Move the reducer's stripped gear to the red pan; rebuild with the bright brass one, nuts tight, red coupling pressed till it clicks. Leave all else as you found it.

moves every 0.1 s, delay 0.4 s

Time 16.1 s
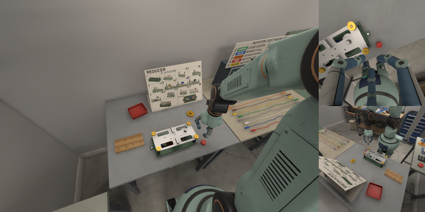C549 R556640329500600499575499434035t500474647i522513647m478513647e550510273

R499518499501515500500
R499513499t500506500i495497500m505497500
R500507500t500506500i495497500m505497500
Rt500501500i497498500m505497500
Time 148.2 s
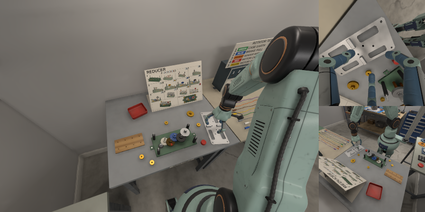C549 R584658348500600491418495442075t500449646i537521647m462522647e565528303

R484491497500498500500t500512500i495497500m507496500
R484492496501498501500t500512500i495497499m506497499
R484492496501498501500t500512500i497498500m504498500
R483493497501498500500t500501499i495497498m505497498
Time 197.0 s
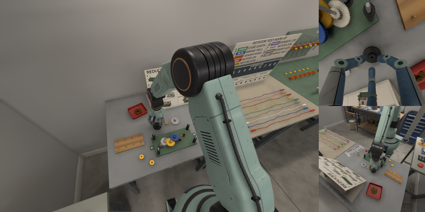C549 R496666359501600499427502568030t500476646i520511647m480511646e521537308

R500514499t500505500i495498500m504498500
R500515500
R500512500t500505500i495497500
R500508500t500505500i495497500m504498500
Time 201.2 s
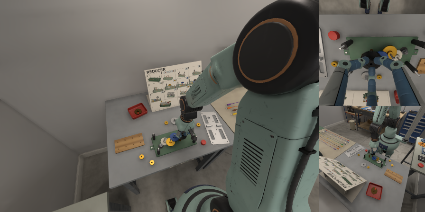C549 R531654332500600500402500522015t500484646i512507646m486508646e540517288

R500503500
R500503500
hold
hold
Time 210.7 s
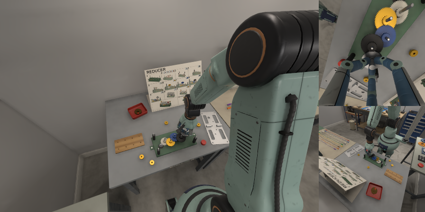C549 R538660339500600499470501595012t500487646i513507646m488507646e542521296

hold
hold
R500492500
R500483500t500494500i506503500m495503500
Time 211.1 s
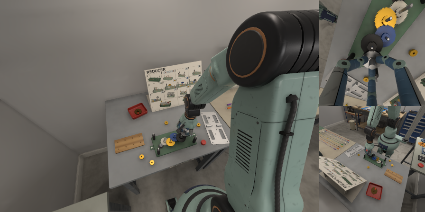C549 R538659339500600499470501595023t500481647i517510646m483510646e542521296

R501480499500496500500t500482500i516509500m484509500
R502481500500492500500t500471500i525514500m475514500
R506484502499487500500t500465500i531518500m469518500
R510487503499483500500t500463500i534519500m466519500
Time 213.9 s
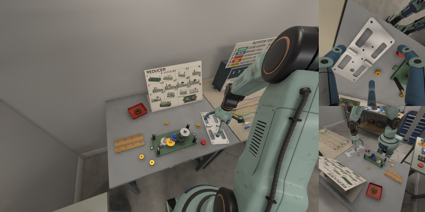C549 R587659348500600491404497471132t500426647i564537647m436537647e566528303

R502506501500495500500
hold
hold
hold
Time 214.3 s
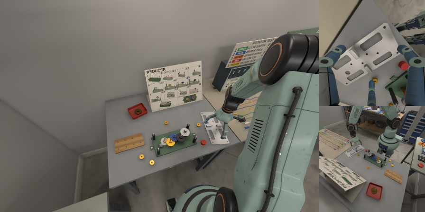C549 R591665349500599490414495449132t500426647i564537647m436537647e569532307

R499507500500499500500
R499513500500498499500t500507500i495498500m505498500
R500515500t500512500i490495500m510495500
R500513499t500508500i497498500m503498500
R500508500t500504501i495497501m505497501
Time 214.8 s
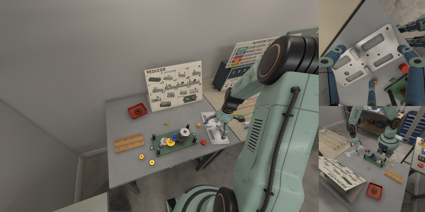C549 R591666349500599490415495447132t500426647i564537647m436537647e570534308

Rt500510502i487492502m514490502
Rt500518501i476486501m526484501
Rt500518501i479488500m525484501
Rt500523499i482490497m527480498
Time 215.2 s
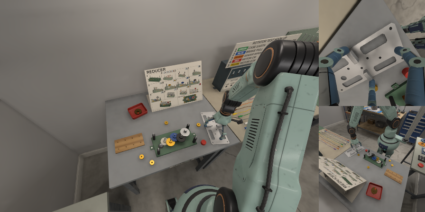C549 R591672349501599490416495445118t500433646i557533647m442535647e571537311

Rt500521499i493496498m522479499
R500500499t500519499i499499499m518478499
R500497500t500522499i499499499m520473498
R500493500i497498499m521472497
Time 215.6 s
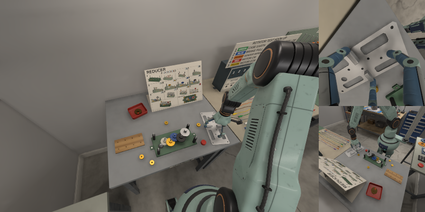C549 R591673349501599490416496446100t500436647i538522648m446536648e571537311

R500491500m521471497
R500491500t500522499i498499500m520470497
hold
hold
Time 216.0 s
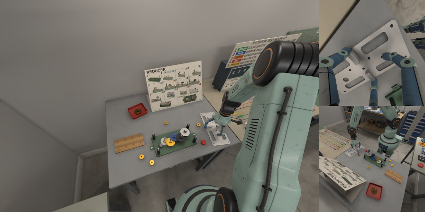C549 R591672349501599490416496445093t500437647i531518646m448539647e571537311

R500498500m520469498
hold
R500497500501501500500
R499490500501506500500
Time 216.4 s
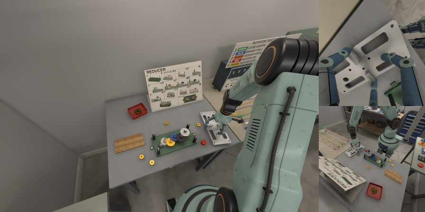C549 R591669349501599490416496445091t500437646i529516646m448538647e570535310

R496481499501512500500
R490472497501515500500m519469498
R483466495501515501500
R477467494501515501500
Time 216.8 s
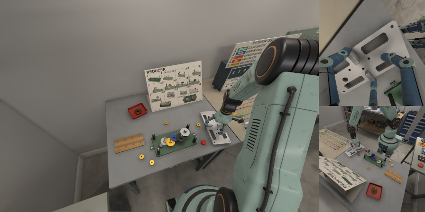C549 R591669349501599490416496446091t500437646i528516646m447537647e570535309

R474470493500515500500
R470473492500515501500
R468477492500515501500
R467480491500515501500
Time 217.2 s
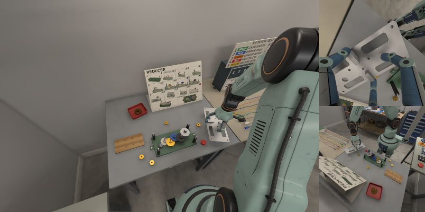C549 R586658348499600491407496464091t500437646i528516646m446537647e566528302

R465482490500515501500t501523500m519469498
R464484491500515501500
R463486491500515501500
R462489490500515501500
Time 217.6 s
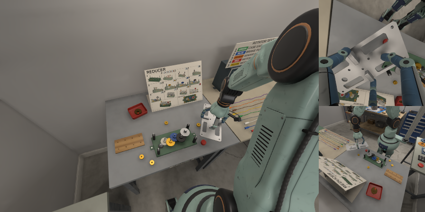C549 R571645344497600492401496490092t500437646i528516646m446536647e557518290

R462492490500514501500
R462494489499514501500
R462497490499515502500
R461501490500515502500
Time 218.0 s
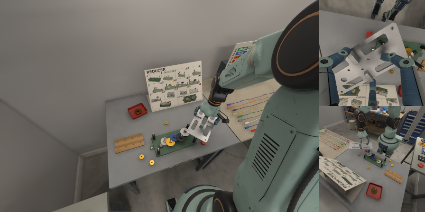C549 R557639340495600493401496510092t500437646i528516646m444535647e552515284

R461504490500515501500
R463508490499515501500
R464512491499515502500
R467517492499515502500
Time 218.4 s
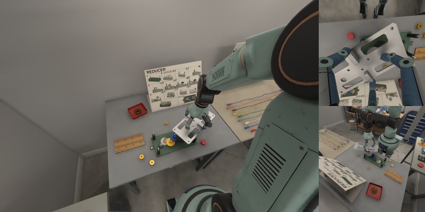C549 R538637335492599494407494535092t500437646i528516646m444535647e546512278

R472520493499514501500
R481518495499511501500
R490514497500508501500
R496508499
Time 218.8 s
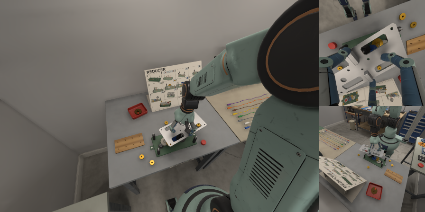C549 R523641332490599495416494554092t500437646i528516646m443535647e542513279

hold
hold
hold
R501500499500500499500
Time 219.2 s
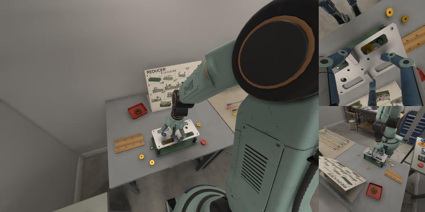C549 R514649329488599495426494567092t500437646i528516646m443535647e538515284

R501502498
R500503499499500499500
R500503500
R500503500
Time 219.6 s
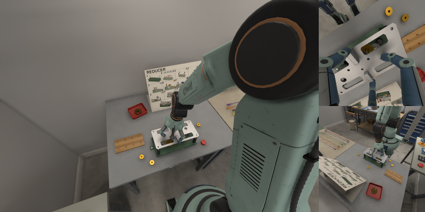C549 R514650329488599496427494568092t500437646i528516646m443535647e537516285

R500504499
R500505499
R500505500
R500503500
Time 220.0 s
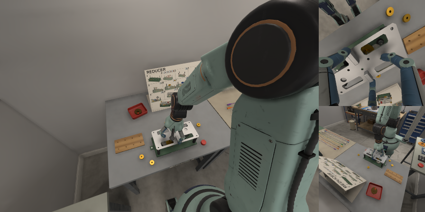C549 R514651329488599495427495568092t500437646i528516646m443535647e537516286

hold
hold
hold
R500504500
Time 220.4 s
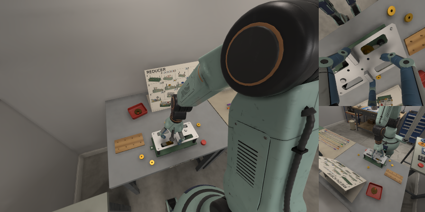C549 R514653329488599494427495568092t500437646i528516646m443535647e536517288

R500509500t501517500m520480500
R500507500t500506501m506493501
Rt500499500i501501500m499500500
Rt500497500i503502500m497501500
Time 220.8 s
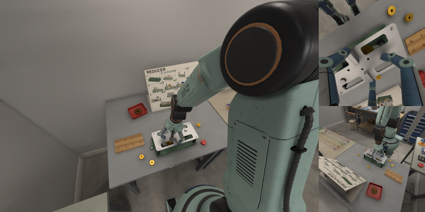C549 R514654329488599495427495568092t500437646i528516646m443535647e536518288

Rt500495499i505503500m496501500
Rt500485499i525514501m486505500
Ri533519501
Rt500496501m492503500
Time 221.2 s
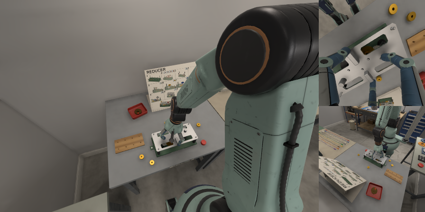C549 R514656329488599495427495568095t500435646i529517646m442537646e535519290

Rt500503501m500499500
Rm504497500
Rt500502500m506496500
Rm506497500
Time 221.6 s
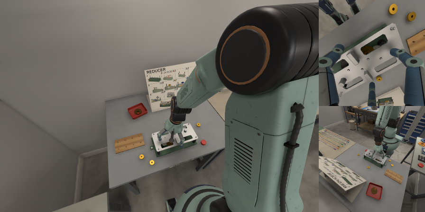C549 R514656329489599495427495568134t500421645i555532648m428542646e535519290

hold
hold
hold
R500492500
R500485500500499500500t500505500i496498500m504497500
